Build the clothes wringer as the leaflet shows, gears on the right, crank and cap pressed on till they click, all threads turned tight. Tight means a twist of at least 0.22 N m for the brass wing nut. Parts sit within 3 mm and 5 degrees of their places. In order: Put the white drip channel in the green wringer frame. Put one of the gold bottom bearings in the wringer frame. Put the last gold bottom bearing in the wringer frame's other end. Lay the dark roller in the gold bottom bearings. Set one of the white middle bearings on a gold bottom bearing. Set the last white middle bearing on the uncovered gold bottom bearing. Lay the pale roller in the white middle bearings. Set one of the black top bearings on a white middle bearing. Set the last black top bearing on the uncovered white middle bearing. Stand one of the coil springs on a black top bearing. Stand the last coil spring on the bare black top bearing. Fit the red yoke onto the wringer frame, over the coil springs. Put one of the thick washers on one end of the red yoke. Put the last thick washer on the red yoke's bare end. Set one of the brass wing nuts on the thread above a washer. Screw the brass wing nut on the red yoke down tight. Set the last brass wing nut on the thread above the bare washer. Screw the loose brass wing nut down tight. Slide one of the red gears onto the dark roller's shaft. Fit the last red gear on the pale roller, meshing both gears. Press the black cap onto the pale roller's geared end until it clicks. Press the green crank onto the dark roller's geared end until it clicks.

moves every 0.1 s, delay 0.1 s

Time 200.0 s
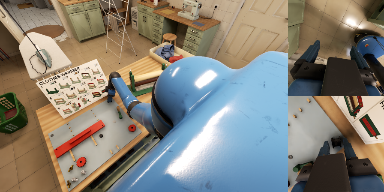C551 R427692399463593492480500598044e489632335 L345698135500600500557500582094e416640171 E445551

hold
R501500500
hold
R500500500500501500476
hold
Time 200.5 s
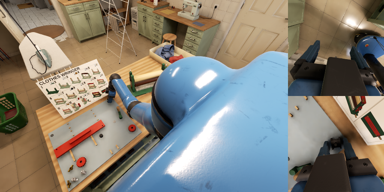C551 R427695399463593493480500598044e489632335 L344698135500600500557500582094e415640171 E445551

hold
hold
hold
hold
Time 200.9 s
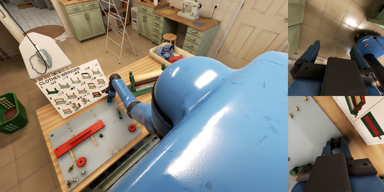C551 R427695399463593493481500598029e489632335 L344698135500600500557500582094e415640171 E445551

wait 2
R501486502
R504472506500503500500
R510465517500509499500
R515465527500515498500
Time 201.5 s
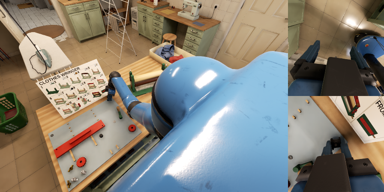C551 R428688400463593494483500599029e490632335 L344698135500600500557500582094e416640171 E445551

R519464532500518498500
R521464532500518499500
R521464530500519499500
R522464528500519499500
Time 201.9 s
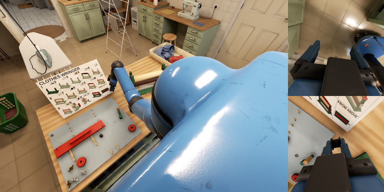C551 R436673414465593503509500600029e491628340 L344698135500600500557500582094e415640171 E445551

R524465527500518499500
R524464525500518500500
R525465523500519500500
R526466522501519500500
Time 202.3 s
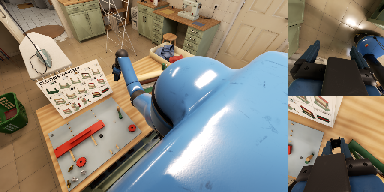C551 R446656426468594513537500593029e494623347 L344698135500600500557500582094e415640171 E445551

R527465520501518500500
R527466518500518501500
R527466517501518501500
R527467516501518501500
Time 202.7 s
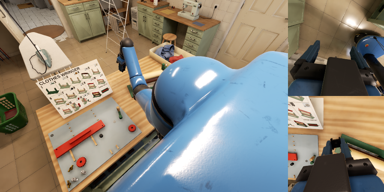C551 R458641435472593522562500578029e497618352 L344698135500600500557500582094e415640171 E445551

R524471513501516501500
R519477509500512501500
R510488505500507500500
R503497502
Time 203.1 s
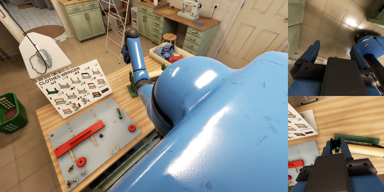C551 R468628441477593530579500561029e500613356 L344698135500600500557500582094e415640171 E445551

R500500500
hold
B500499498
B499494488
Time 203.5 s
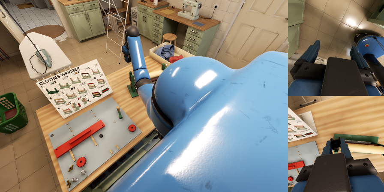C551 R469628441478593530580500559029e500613357 L344698135500600500557500582094e415640171 E445551

B497485472
B495478460
B494477459
B496483470
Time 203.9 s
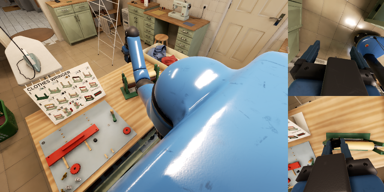C551 R469627442479593531580499559029e501613358 L345699135500600501557499582094e417640173 E445551

B498491485
B499492485
B499485472
B498478461
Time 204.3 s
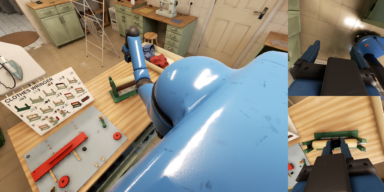C551 R469628441478593530580500560029e499613356 L344698134500600500557500582094e415640171 E445551

B498477461
B498483472
hold
hold
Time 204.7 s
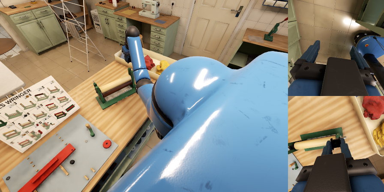C551 R468629440478593529580501560029e498613354 L344697133500600499557501582094e414640169 E445551

R491489488502500499500
hold
hold
R506506507
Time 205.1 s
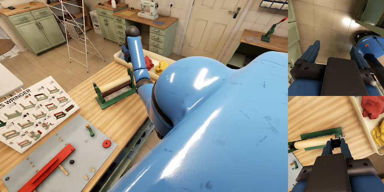C550 R469626442478592531580499560029e502613359 L345700136501600501557499582094e417641174 E445551

hold
hold
hold
hold
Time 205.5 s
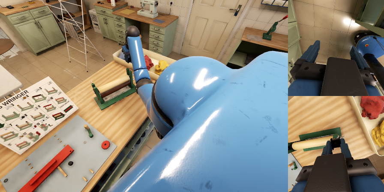C551 R469628441477593530580500560029e499613355 L344697134500600500557500582094e414640170 E445551

B500500500 E506500
E527502
E558503
E588504
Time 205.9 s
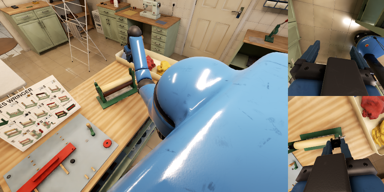C551 R476627442479593531582499557029e505613357 L342699140500600500560500580094e414640175 E447551

E605505
E602505
E579504
hold
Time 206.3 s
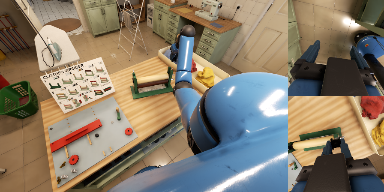C552 R562627434493593537598500519029e554613344 L318698211500600500587500550094e398640214 E470552

hold
hold
hold
hold
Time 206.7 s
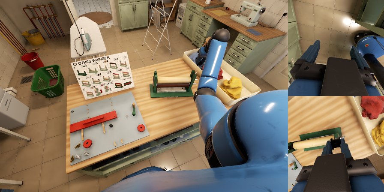C553 R593627422499593538600500504029e571612334 L317698240500600500593500536094e396640230 E479552

hold
hold
R499510498
R497520497
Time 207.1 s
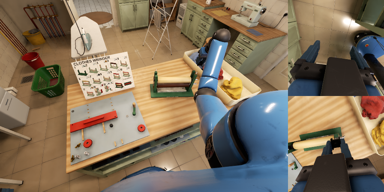C552 R593627422499593538600500504029e571612334 L317698240500600500593500536094e396640230 E479552

R496522498
R497517498
R498509498
R499502499
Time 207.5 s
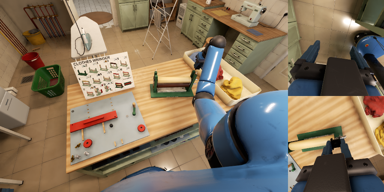C553 R592636421499593537600500503029e569617331 L317698240500600500593500536094e396640230 E479552

hold
R500500500
R500502500
R502513501
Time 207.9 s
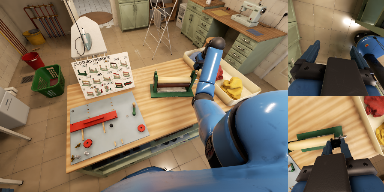C552 R592636421499593538600500503029e569618331 L317698240500600500593500536094e396640230 E479552

R503523502501501500500
R503522501
R502515500
R501510500
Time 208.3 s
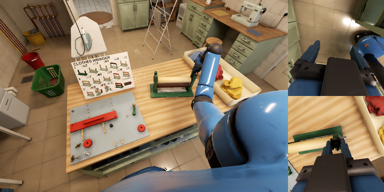C553 R593645421499592538600500503029e569620329 L317698240500600500593500536094e396640230 E479552

R500508500
R500504500
hold
hold
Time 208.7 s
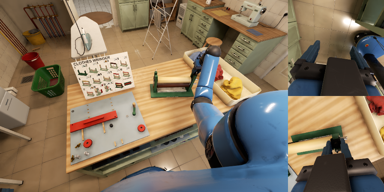C552 R593648421499592538600500503029e568621328 L317698240500600500593500536094e396640230 E479552

R501509500500500498500
R501519500500500497500
R500522499500500498500
R500519499500500499500
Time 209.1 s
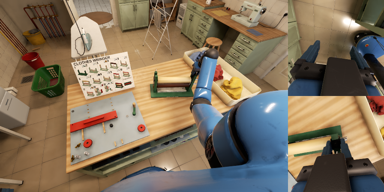C552 R593653422502592538600497503029e568623327 L317698240500600500593500536094e396640230 E479552

R500515500
R500512500
hold
hold
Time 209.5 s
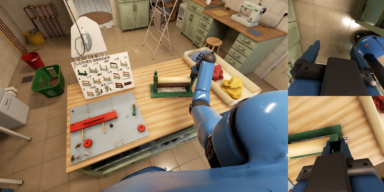C552 R593660421502592538600497503029e567625326 L317698240500600500593500536094e396640230 E479552

R501500500
hold
R501500499500500500510
R500499499500500500507
hold
R500500500
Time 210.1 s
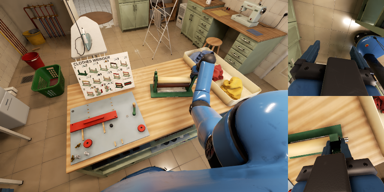C553 R593660421502592538600497503029e567625325 L317698240500600500593500536094e396640230 E479552

hold
hold
hold
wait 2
R500485494
